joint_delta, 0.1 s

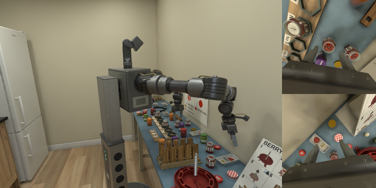R joints 110 79 -125 108 -70 -16 -15, 416 -588 193, 17 -19 -97, -75 -66 0, 68. L joints 88 -1 -119 71 -61 7 70, 557 48 102, 0 0 -100, 100 -7 0, 68. Torso joints 817. Base. Camera -448 -1095 692, 46 86 -22, 87 -49 -5

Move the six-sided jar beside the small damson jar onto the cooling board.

L495499499496503497498500 B500500500
